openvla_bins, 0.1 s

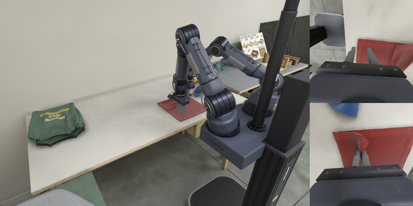R 249 -62 1512, 3 87 50, 54 41 -74, 6. L 170 52 1281, 8 85 52, -54 -41 74, 37. Base. Camera 1589, -3 -86 -50

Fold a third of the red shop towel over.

128 127 128 128 128 128 17 128 128 128 128 128 128 85 128 128 128
